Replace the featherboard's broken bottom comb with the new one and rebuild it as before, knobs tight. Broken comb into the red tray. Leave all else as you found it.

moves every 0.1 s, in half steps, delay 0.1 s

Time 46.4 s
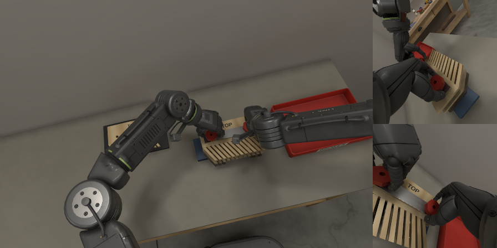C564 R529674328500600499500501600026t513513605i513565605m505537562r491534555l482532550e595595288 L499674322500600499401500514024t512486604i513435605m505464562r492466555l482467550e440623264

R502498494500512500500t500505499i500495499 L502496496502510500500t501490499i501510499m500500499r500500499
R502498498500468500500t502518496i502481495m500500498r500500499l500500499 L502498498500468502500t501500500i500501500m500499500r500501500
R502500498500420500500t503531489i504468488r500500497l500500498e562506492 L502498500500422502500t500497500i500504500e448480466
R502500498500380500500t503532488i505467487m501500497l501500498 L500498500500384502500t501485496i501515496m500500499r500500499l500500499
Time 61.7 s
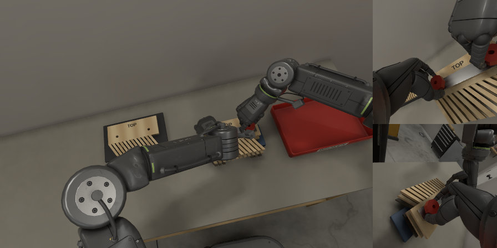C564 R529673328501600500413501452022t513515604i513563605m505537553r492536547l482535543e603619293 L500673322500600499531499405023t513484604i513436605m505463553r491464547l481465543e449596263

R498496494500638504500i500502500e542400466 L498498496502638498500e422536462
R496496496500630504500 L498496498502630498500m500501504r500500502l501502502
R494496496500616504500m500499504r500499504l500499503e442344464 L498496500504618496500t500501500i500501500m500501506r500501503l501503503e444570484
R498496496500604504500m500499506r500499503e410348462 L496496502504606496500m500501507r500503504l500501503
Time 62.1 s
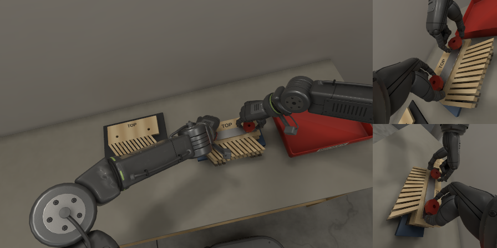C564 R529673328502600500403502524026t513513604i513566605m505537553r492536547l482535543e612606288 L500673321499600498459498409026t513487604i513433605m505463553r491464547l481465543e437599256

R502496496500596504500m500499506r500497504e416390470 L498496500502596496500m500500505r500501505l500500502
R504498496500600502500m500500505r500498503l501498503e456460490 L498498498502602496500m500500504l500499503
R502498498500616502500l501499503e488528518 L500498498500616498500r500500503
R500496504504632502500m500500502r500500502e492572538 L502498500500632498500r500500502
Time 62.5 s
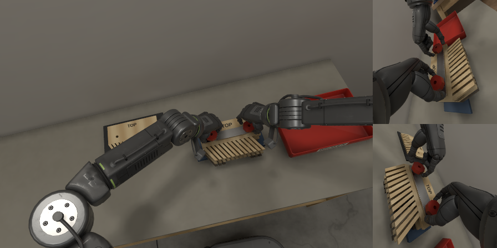C564 R529673327501600499429502571026t513513604i513566605m505536560r492533552l482533547e600586283 L499673321499600499417499444026t513487604i513434605m505464561r491466553l481466547e432611256

R502494506506644502500 L502498500500644498500l500500501
R504494504506626502500t500503500i500497500m500500501r500501502l500500502 L502498500500626496500t500497500i500503500r500500501l501501502e580538556
R502496500504590502500t501513498i501487498m500500499r500501500l500501500 L502498496500590496500t501487498i501513498m500500499r500500499l501501500
Rt500505500i500495500m500500501r500500502l500500501 Lt500495500i500505500m500499500r500500501l501501501
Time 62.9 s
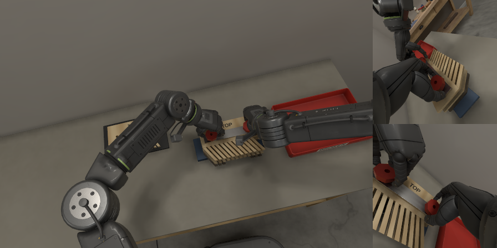C564 R529673328500600499492501600025t513513604i513566605m505536562r492533554l482533549e597595288 L499673322499600500401499511025t513487604i513434605m505464562r491466555l482466549e439622264

R502498496500518500500t500507499i500494499m500501500r500500501 L502496496500518500500t500494499i500507499r501500500
R502498496500478500500t502518496i502482495m500500498r500500499l500500499 L502498498500478500500t501482496i502518495m500500498r500500499l500500499
R504498498500430500500t504530490i504471489r500500497 L502498500500430500500t502471490i504529489m500500497r500500497l500500498
R504498498500390500500t504528490m500500497l501500498e584512490 L500498500502388502500t502473491i504526491l501500498e430466450
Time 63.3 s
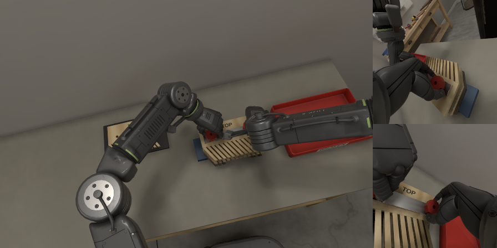C564 R529673328500600500510500599018t512518604i513561605m505537561r492534555l482533550e594595288 L499673322500600499404500529019t513482604i512439605m505463562r492466555l482467549e443623266

R502498498500366500500t503527491i504473491m500500497r500500498l501500498e596524487 L500496500502364500500t502474492i504525492m500500497r500500498l501500498
R502498498500360500500t502523493i504477493r500500498e586536490 L500496498502360498500t501478493i503523493r500500498l501500498
R502498498500366500500t500518495i503480494m500500497r500500498l500500498 L500496498502368496500t501482495i502519495m500500497r500500498
R500498500502374502500t500513497i502484496r500500498l500500498e556566502 L498498496502376496500t501486497i501515497r500500498l500500498
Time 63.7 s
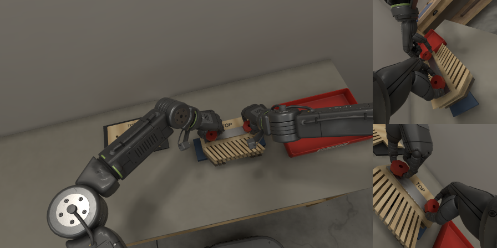C564 R529673328501600499450502587017t514520604i513561605m505537557r492534552l483533547e607598287 L499673322498600500406498466017t513481604i514440605m505463558r492466552l483467547e433615259

R500498500502382504500t500509498i501487497m500500497r500500498 L498498496502384498500t500489498i501511498m500500497r500500498e528404490
R500498502500386504500t500507499i502489498r500500498l500501498 L498498496502388498500t500492498i500509498r500500498l500500498e526444500
R500498500500384504500t499506499i501491499m500501498r500501498 L500498496502386498500t500495499i500507499r500499498l500499499
R498498500500374504500t499508499i501489498 L498498498502374498500m500499499
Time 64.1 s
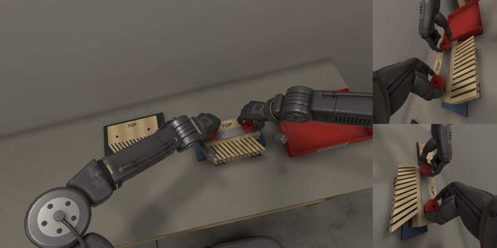C564 R529673328502600500408502538018t514519604i513562605m505537554r492533550l482533545e614609288 L499673322499600499445499416018t513481604i513438605m505463555r492466549l482467545e435600256

R498498498498364504500t498513497i501485497l500501499 L498498500502364500500t501493499i501512498m500499500l500499500
R500500496498356504500t498513497r499501499e404556535 L500498500502356500500t501488498i502518496r500499499l500499500e590482550
R500498494496368504500t498511497i502487497m500500499l500501499e394522529 L502498498504368502500t501486497i502519495l500499499
R498498494498402502500t497509498i502488498 L500498498504404502500t500486497i501516496m500500499
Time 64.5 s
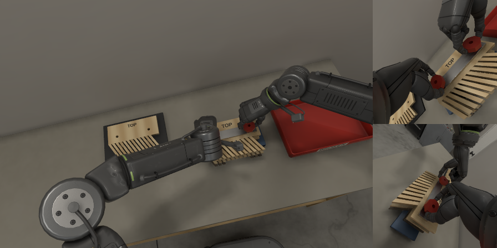C564 R529673328501600501405502470018t514519604i512562605m505538553r492535548l482535544e608622292 L499673322500600499511499401018t513481604i513438605m505462554r492465548l482466544e443599260

R498498496498444502500t498506499i501493499e438492512 L500498496502444502500t500491498i500509498
R498498496500478500500t501501500i500499500m500500501 L500498496500478500500t501498500i500501500m500501500l500500501
R498498496500512500500t501500500i499502500m500500501 L500498496500512500500t501500500i500499500m500500501
R500498496500560498500t501499500i500502500r501500500 L502498496500560500500t500501500i500498500e460500480
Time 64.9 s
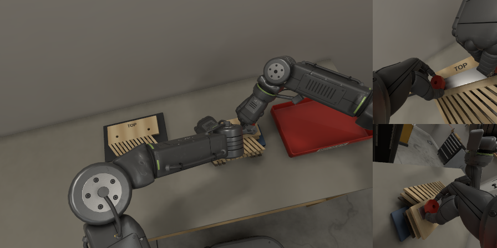C564 R529673328500600500425499434019t513518604i512562605m505538553r491535547l482535543e597621294 L500673322500600500551500414019t513482604i513438605m505463553r492465548l482465543e452597265

R500498494500602498500t501499500i500503500 L502498498500602500500t500502500i500498500
R500498494500630500500t501498500i500503500e594450469 L502498496500630500500t500503500i500498500e418508454
R498496494502640502500t501497500i500503500 L500498494500640500500t500504500i501497500
R498496494502636504500l500500501 L498498494500638498500
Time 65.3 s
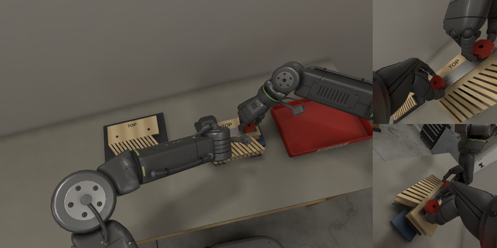C564 R529673328502600500405502470023t514515604i512565605m505538553r492535547l482535543e607617292 L500673322500600499512499401023t513484605i513435605m505462554r492465548l482465544e444597261

R496496496502630504500t499498500m500499503r499499501l500499502e494370466 L498496496502630498500i500499500m500501502r500500501l500501502
R496496496500616506500m500500505r499499503l500499503 L498496500504618496500m500501505r500501505l500501503
R498496496500604504500m500500505l500498504e420358466 L500494502506606494500i499501500
R502496494498596504500m500500505r500500506l500499503e432406476 L498496502504598494500
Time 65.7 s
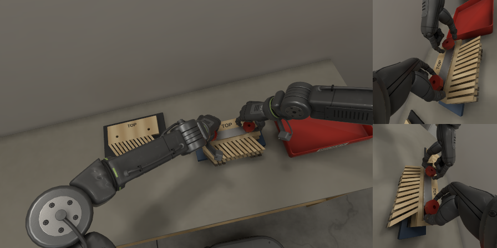C564 R529673328502600500408502539026t514513604i512566605m505537556r492534549l482534545e610599287 L500673321498600498444497417026t513487605i514433605m505463556r492465549l482466546e435601256

R502498496500604502500t499500500m500499504r500500504l500500502e464474498 L498498500502606496500t499500500m500500502r500500502l500500501
R500498500502620502500r500500503l501500501e488536522 L498498498500620498500m500500502r500500503l501501502
R500496504504636502500m500500502r500500502l501500501e474552532 L502498498500636498500m500500502l501501503
R502494506504644502500t499501500i500499500l501499502 L502498500500642498500t500499500i500501500m500500502
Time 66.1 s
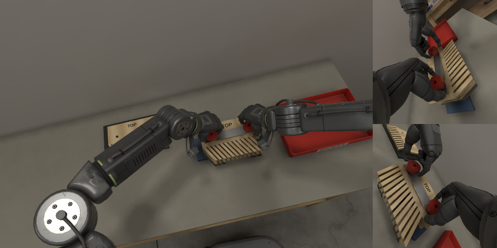C564 R529673326502600498442503582026t513513604i512567605m505536561r492534554l482534548e602590284 L499673321499600499409499459026t513487605i513434605m505464560r492466553l482466548e432614258

R502494504504620502500t500503500i501497500 L504498500500620496500t500495500i500504500
R502496498504580500500t501512498i502488498m500500499r500500499l501500500 L502498498500580496500t500499500i500501500e562518540
Rt500503500i500497500m499500500r500500501l500500501 L502498496t500496500i500504500
R502498496502512500500t500505500i500495500r500500501 L502498496502512500500t501490498i501510498m500500499r500500499l500500499
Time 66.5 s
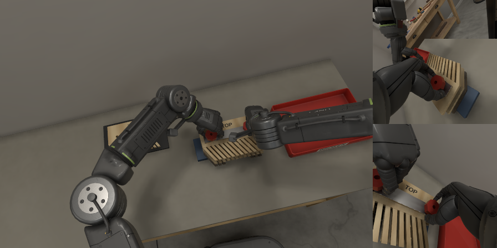C564 R529673328500600499505501600021t513516604i513563605m505537562r492534555l482533550e595595288 L499673322500600499403500524022t513485605i513436605m505464562r492466555l482467550e442623266

R502498498500468500500t502518496i502482496m500500498r500500499l500500499e522502498 L502496498502474500500t500500499i500501500m499500500r500501500l500500499
R502498498498422500500t503531489i504468488r500500497 L500498500502434502500t500496499i500504499l500500501
R502498498498384500500t503531488i504469487m501500497l501500498 L500498500500402502500t501483496i501515496m500500499r500500499l500500499
R502498498500364500500t502528491i503472490m500500497r500500498l501500498e600538489 L500498498500386500500t503472492i503527491m501500497r500500497l500500498e440456452
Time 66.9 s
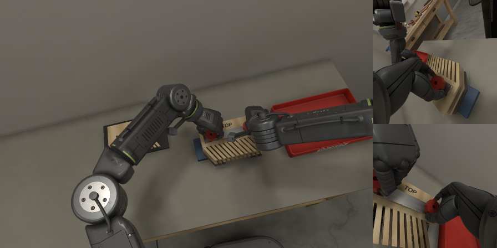C564 R529673328500600500497500600017t513519604i514561605m505537560r492534554l482533549e596595288 L499673322500600500402500518020t512484604i513438605m505464562r492466555l482467549e441621265

R502500498500360502500t503523493i501477492r500500498l501500498 L500498498500384498500t504468488i504532487l501500498
R502498498502366502500t503518495i500481494m500500497r500500498l500500498 L500496498502390496500t503470490i504529489m500500497r500500498l501500498
R502498500502372504500t503512497i500486497r500500498l500500498 L500498496502394496500t502474491i503526491m500500497r500500498l501500498e498406474
R500498502502376504500t502508498i501490498m500500497r500500498l500500498 L500498496502396498500t503478494i501523493r500500498
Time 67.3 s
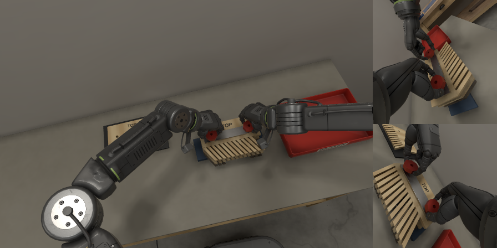C564 R529673327502600498431502572017t513520604i513562605m505537557r492534552l483533547e610600286 L499673322499600500409499459017t512481604i515439605m506464559r492466552l483467548e433613258

R500498502500374504500t501505499i501492499r500500498 L500498494500396498500t504481495i500520495m500500497r500500498l500500498e540400494
R500498500500366504500t499504499i500493499m500501498r500501498l500501499 L498498496500392500500t502486497i503515497r500500498l500500498e528450502
R498498498498358504500t498508499i501490499 L500498496500386498500t501490498i500512498m500500498r499500498e518496512
R498498496498354504500t497511498i502486497l500501499 L500498498502380498500t502494499i500509498m500500498r499499498l500499498
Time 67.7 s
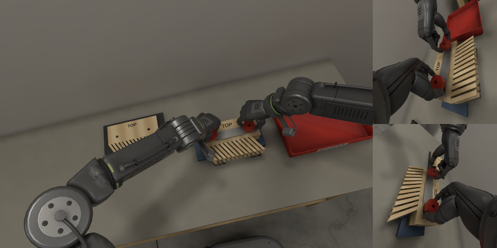C564 R529673328502600500401502514018t516518604i512562605m505537554r492534549l482533545e613613289 L499673322499600499444499417017t512481604i513438605m505463555r492467550l483467545e437598256

R498498494498360504500t497513497i502484496r500501499e394544533 L500498500504382498500t502497500i500508499m500499499l500499499
R498498494498396504500t497511497i502487497m500500499l500501499 L500498500504412500500t501497500
R500498494500438502500t497510498i502489498r500501499 Lt501494499i501511498r500498500l500499500
Rt497510498l500501499 Lt500492498i501511498
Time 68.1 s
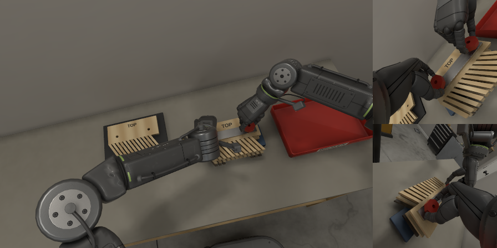C564 R529673328500600500417500445018t515518604i512561605m505538554r492535548l482534544e601622293 L500673322500600500501500400019t513482605i512438606m505463554r492466548l482466544e441599259

Rt498512498i501488498r499501499 L500498496i501509498m500500499r500499499
hold
Lt501491499i501511498l500500499
Rt500509498i501491498 L500498498500498500500t502487498i502515497r500499499
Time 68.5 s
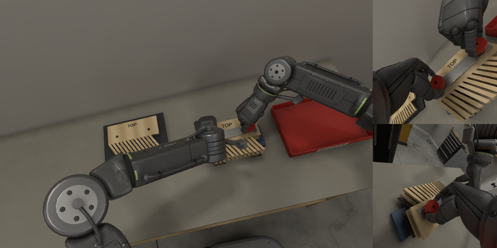C564 R529673328500600500424500435019t512518605i512561605m505538553r491536547l482535543e598622294 L500673322500600500510500401019t513482604i513438605m505463553r492465548l482465544e443599260

R498498498500496500500t500507499i501493499e486492502 L500498498500496500500t502486497i502517496
R498498498500494500500t500505499i501496499m500500501l500500501e484490502 L500498498500492500500t501489498i501512498
Rt500502500i500499500m500500501l500500501e484488502 L500498496500496500500t500497499i500504499r500501500
R500500498500508500500t499500500i500501500m500500499l500500499 L500498496500506500500t500501500i500499500
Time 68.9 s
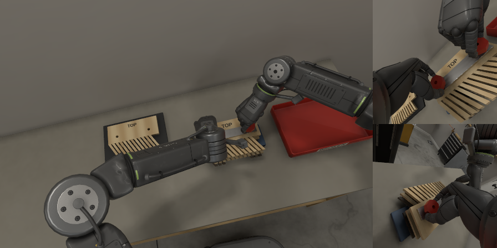C564 R529673328500600500425500434020t513517605i513561605m505538553r491536547l481535543e597621294 L500673322500600500513500401019t513481604i513438605m505463553r492464547l482465543e443599261

R500500496500548500500t499499500i500501500m500500499l500500499 L502498496500534500500t500501500i500499500
R502500496500594498500t499498500i500502500 L502498498500564500500t500502500i500499500
R502498494500628500500t500498500i500503500e594456469 L502498498500586500500t500502500i500498500e458510476
R500496494500642502500t500496500i500504500m500500502r500499501l500500501 L502498496500596500500t500504500i500497500
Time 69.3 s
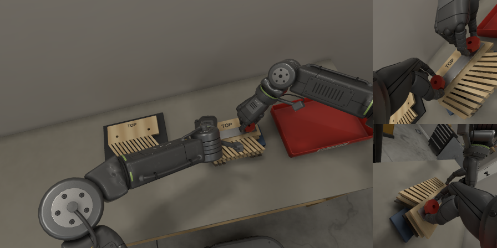C564 R529673328501600500410501457023t512515605i512563605m505538553r491536547l481535542e602619293 L500673322500600499493499400022t512483604i513436606m505463553r492465547l482465543e441599259

R498496494500640504500t500497500m500500505r500500503l500499503e550400464 L500498496502594498500
R496496494502634504500m500499507r500499505l501498505 L498498496502590498500
R496498496502620504500m500499506r500499503l501499503 L496498500502582498500m500501503r500500502l500500501
R498496496500606504500m500500504r501498504l501498503 L498498500502572498500t500501500m500501506r500501503l500501504
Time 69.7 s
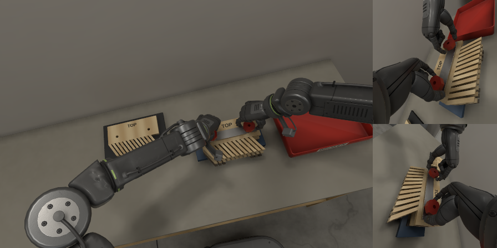C564 R529673328502600500405502530027t512512605i512566605m505537558r491535551l481534546e611606288 L500673321499600499446499416026t512487604i513433606m505463553r492465547l482465543e435601256

R502496496500594504500m500500503l501499502e402376465 L498500500502564498500i500501500m500501507r500501506
R504496496498592502500r500499503l501499502e438438482 L500500498502564500500m500500505l501502503
R502498498500608502500t500501500e480510510 L500500496500574500500m500500504l501501503
R500498502502626502500l500500501e498560534 L502498496500586500500r500500502
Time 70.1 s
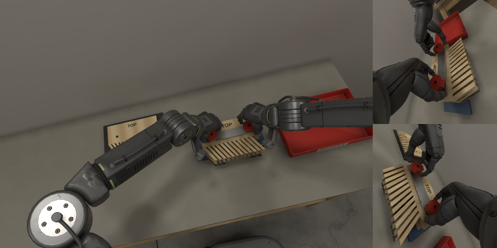C564 R529673327501600499432502573027t512512605i512566605m505536562r492533554l482532549e599585282 L499673321500600500420500440026t512487604i513434606m505464560r492466553l482467547e432609256

R502496506504642502500e478572542 L502498498500596498500r500500502
R504494506506640502500t500503500i500497500r500500501l500500501 L502498500500594498500t500499500i500501500l500500502
R502494500504606502500t501506499i501494499 L500498500502572498500t501492499i501508499l500500501
R500496496502566500500t501515497i501485497m500500498r500501498l500501499 L500498498502546498500t500497500i500503500r500500501l500500501
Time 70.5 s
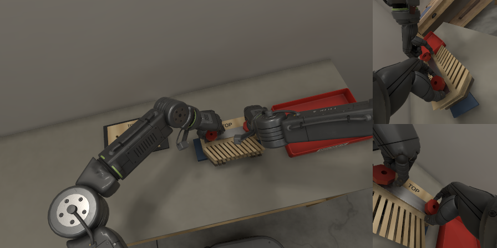C564 R529673328500600499497501600024t512514605i513565605m505536562r492533555l482532550e597593287 L500673322500600499401500484025t512487604i513435606m505464562r492466555l482467549e434618259

R502498496502528500500t500503500i500497500m500500501r500501500l500501500 L500498496502520500500t500494499i500506499
R502498496500498500500t501512498i501488498m500500499r500500499 L502498496500494500500t501483496i502518495m500500498r500500498l500499499
R504494498500454500500t503525492i503475492m500500498r500500498l500500498 L500496498500452502500t503470490i504530489m500500497l501500498e480476482
R504492498500412500500t505534487i505467486l501500498 L500492500500410502500t504467488i505532487
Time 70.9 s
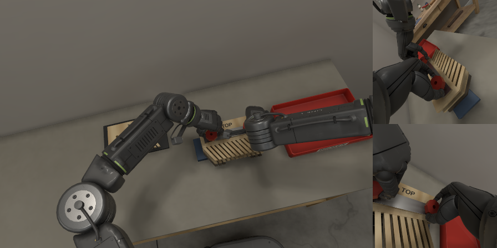C564 R529673328500600500514500599018t512518604i513561605m505536561r492534555l482533549e592594288 L499673322500600500400500495018t512482604i513439605m505464561r492466554l482467549e436621261

R504490498500382500500t503528490i505471489m500500497 L500490498500382500500t504469488m500500497r500500498l501500498e472414462
R504490498500370500500t501526491i504474491m500500497r500500498l501501498e598532489 L500490498502370498500t505471490i501530489m500500497r500500498l500500498e492390466
R502490498500370500500t499520494i504479494r500500498 L500490496502372498500t504475491i502526491r500500498e512390478
R502488498502374502500t498512497i503486497m500500497r500500498l500500498 L500490496502376498500t501482495i502519495m500500497r500500498l500500498e518430492
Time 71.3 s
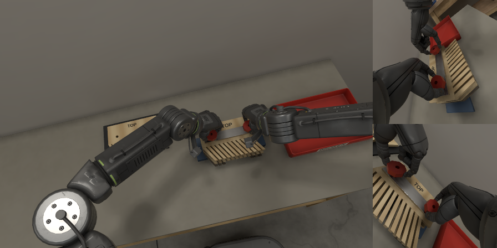C564 R529672328501600498456502590017t515519604i512561605m505537557r492534552l482534547e604596287 L499672322498600499421498439017t515481604i512439605m505464557r492466552l483467547e432611257

R500488500502376504500t497508498i502489498r500500498l500500498e556568502 L500490494502380498500t498488497i502513497r500500498e522466506
R500488500502378504500t497505499i501491499m500500498r500500498e544594512 L500492496504378498500t497493498i502509498m500500497r500500498l500499498e532486520
R500492500502374504500t498504499i501493499m500501498r500501498e524612520 L502494498504374498500t498496499i502508499m500499498r500500498e548488532
R500496498500370504500t500505499m500501500r500501499e492608524 L502496500504370500500t499498500i502507500m500499499r500499499e572482544
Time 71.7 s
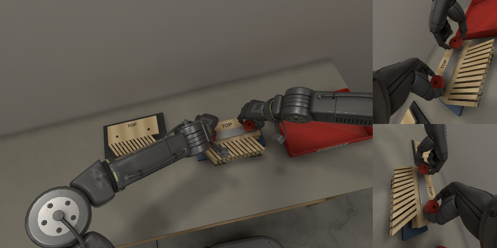C564 R529671328502600499410502544018t512518604i512561605m505537555r492534549l482534545e613604287 L499671321499600498474498404017t513480604i512437605m505464554r492466550l482467545e435602256

R500498496500390506500r500501500 L502496500504392500500t500494499i502511498l500499499e574478540
R500498496498428506500t501508499i501491498 L502496498504428502500t500487497i501516496r499499499
Rt501511498i501487497m500500499r500501499l500501499 Li501514497
Rt501513498i501486497 Lt501485497
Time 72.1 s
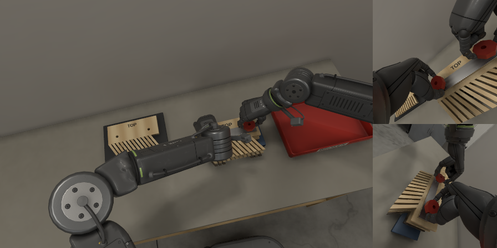C564 R529671328500600500400500491019t512518604i513561605m505538555r492535549l482534544e612618290 L500671322500600500527500404019t513482604i513440605m505463554r492465548l482465544e445598262

R498498496t502515497i502486497 Lt501487497m500499499r500499499
Ri502486497m500500499 Li502512497
Rt501512498i501489498r499501499 Lt500491498i501510498r500499499
R500494498t501510498i500490498l500500499 L500494498l500500499
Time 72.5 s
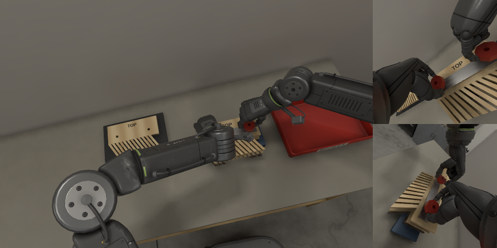C564 R529671328500600499401500488018t512518604i513561605m505538553r492536548l482535543e612619290 L500671322500600500530501405019t513482604i513439605m505462553r491464548l482465543e446598262

R500486498500502500500t501509498 L500486498500502500500
R506472494500508500500t501508498i501492498 L496474498500506500500t501490498i501511498
R514458490500516500500t501507499i501493499l500500501 L492460500500512500500
R532454478502528500500t501507499m500500501r500499501 L480456504500518500500
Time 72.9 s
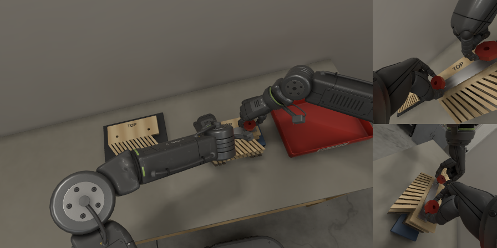C564 R529669328500600499400500490019t512517604i512561605m505538553r491536547l482535543e612618290 L499669322500600500529500404019t512482604i513439605m505462553r491464547l482465543e446597262

R554460464502538498500t501511498i501490498 L468460510500520500500
R576474448500544500500t501513497i502487497e590462446 L454474516500522500500
R590490438500546500500t501512498m500500499r500500499l501500500 L444490520500524500500
R596512435498548500500i502489498r500501499 L440512520500524498500t500491498i501509498
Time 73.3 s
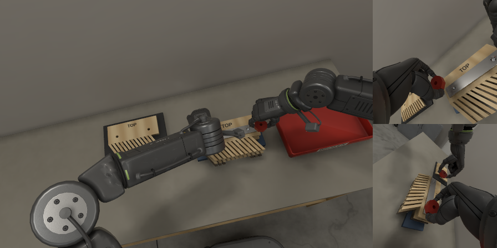C564 R538663322500600500400500510019t512518604i513561605m505538554r491535548l481535544e622613285 L494663324500600500518500402019t513482604i513439605m505462553r491464547l482465543e441596258

R594532437498548500500t501511498l500500499 L442532520500526500500e460528482
R588554442498548500500 L446554520500528500500e466536488
R582572444500548500500 L450570518500530500500t501489498i501510498e470542492
R578584446500548500500t501510498 L450584516500530500500t502486497i502513497e472552496
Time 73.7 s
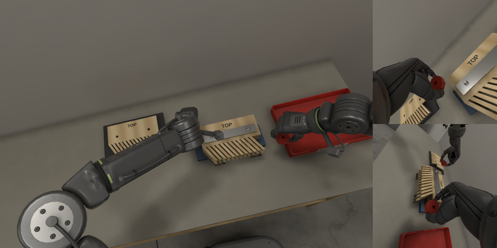C564 R553669313500600500407500535019t512518604i513561605m505537553r491536547l481535543e638611273 L486669327500600500504500400019t512482604i513439605m505462553r491464547l482465543e434600254

R574588446500550500500i500490498 L452588516500532500500t502485497i502514497e476554498
R574588448500550500500 L452590516502532500500t501485497e476564498
R574590448500550500500 L452590516502532500500e476574498
R572586452500546500500t501509498i501491498 L454588514500530500500
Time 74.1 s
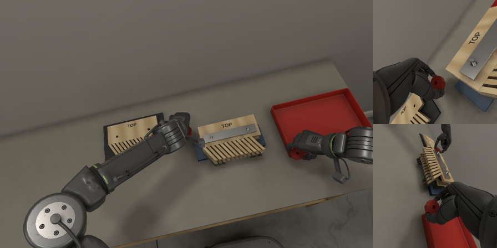C564 R565683305500600500419500559019t512518604i512561605m505537553r491536547l481535543e648618263 L478682330500600499487499401019t513482604i513439605m505462553r491464547l482465543e430608254

R566582454500542500500t501508499i501492499 L458584512500528500500t501488498i501512498
R552570464500534498500t501504500i501496500 L466570510500522500500t500494499i500506499
R538554474500526498500t500501500i500501500 L476556506502516500500t500501500i500501500
R522536484t500499500 L486536504i500499500
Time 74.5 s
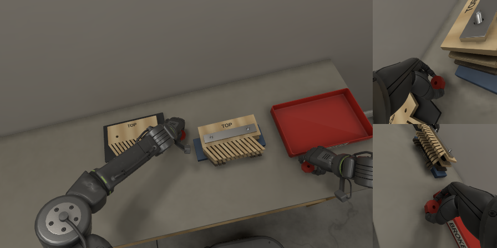C564 R575695299500600500434500575020t512517605i512561606m505537553r491536547l481535543e654625253 L472695332500600499472499404019t513482604i512439605m505462553r491464547l482465543e428617254

Rt500501500i500499500 Lt500499500i500501500
R504510496t500500499i500499500 L498508500500502500500t500499500i501500500
R500502498t500499500i500501500 Lt500501500i500499500
R500500498t500497500i500503500 Lt500502500i500498500
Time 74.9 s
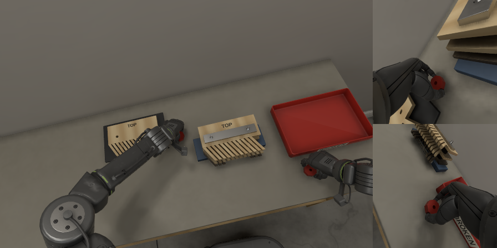C564 R577699298500600500438500578021t512516604i512562606m505537553r491536547l481535543e655627251 L471699333500600500470500405021t513484605i513438606m505462553r491464547l482465543e428620254

Li500498500
Ri500501500m500499502r500500501l500500501 Li500499500m500500501r500500501l500500501
Rt501500500m500500505r500498505l501498503 Li500501500m500501504l500500502
Rt500497500i500503500m500499506r500499503l501499503 Lt500504500i500497500m500502506r500502505l501502503
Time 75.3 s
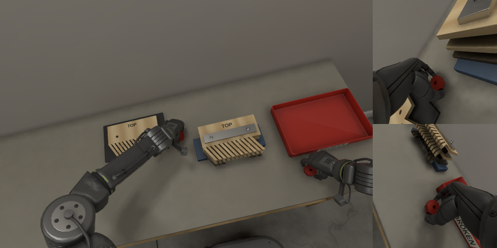C564 R577699298501600500438501578024t512514605i512565606m505537554r491536548l481535543e655627251 L471699333500600499469499405024t513485605i513436606m505462553r491464548l481465543e428620254

Rt500497500m500499506r500498505l501499505 Lm500501506r500501503l501502504
Ri501502500m500500505r500499504 Lm500500505r500503504l500501502
Rl500499503 Lm500500504r500502503l500500502
Rl500500501 Lr500501503
